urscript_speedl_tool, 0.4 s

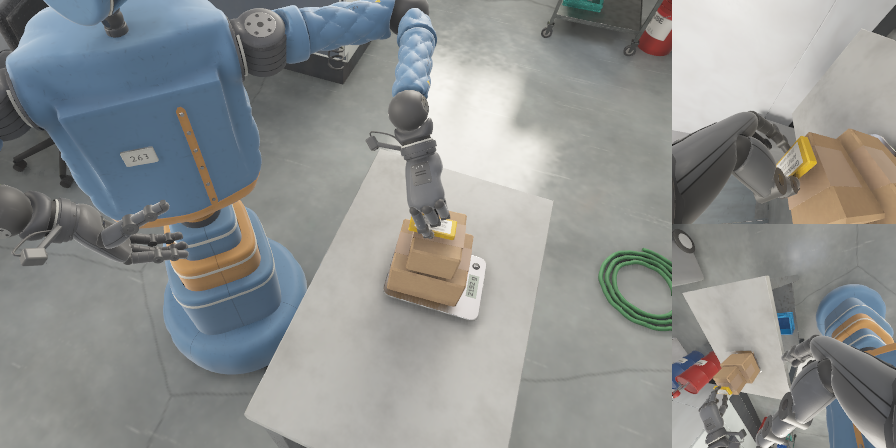R -269 588 392, 94 6 34, -5 100 -5, 96, tips 17 -13 122, 29 102 125, 6 107 125, -18 107 121. L 187 703 487, 44 88 -15, 12 11 99, 21, tips 16 -19 124, 25 -68 125, 6 -45 63, -13 -42 57. Camera 940, 0 82 57, 100 0 0

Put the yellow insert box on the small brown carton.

speedl(in_tool([0.000, 0.000, 0.001, 0.00, 0.00, 0.00]), a=5) # right
rq_move(0) # right
set_thumb([0.000, 0.000, 0.000]) # right
set_index([0.000, 0.000, 0.000]) # right
set_middle([0.000, 0.000, 0.000]) # right
set_ring([0.000, 0.000, 0.000]) # right
speedl(in_tool([-0.017, 0.021, 0.054, -0.01, -0.02, -0.02]), a=5) # left
rq_move(238) # left
set_thumb([0.000, 0.000, 0.000]) # left
set_index([0.000, 0.000, 0.000]) # left
set_middle([0.000, 0.000, 0.000]) # left
set_ring([0.000, 0.000, 0.000]) # left
